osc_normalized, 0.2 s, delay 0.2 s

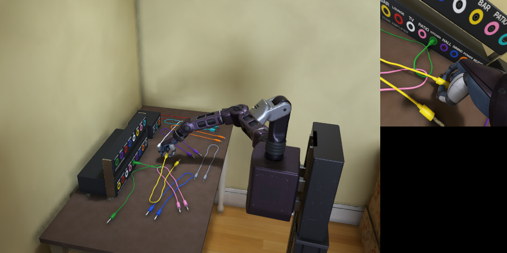R 572 -364 37, 0 20 -98, 100 0 0, 2, tips 14 28 90, 17 48 91, 6 38 53, -9 36 47, -18 35 43. Base. Camera 44 1069 1054, 24 -84 -48, -96 -28 1

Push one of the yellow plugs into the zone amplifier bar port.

[-0.109, -0.018, 0.037, 0.011, -0.007, 0.210, 1.00, -0.004, 0.008, -0.001, 0.002, -0.010, -0.002, 0.000, 0.000, 0.000, 0.000, 0.000, 0.000, 0.000, 0.000, 0.000, 0.000, 0.000, 0.000]
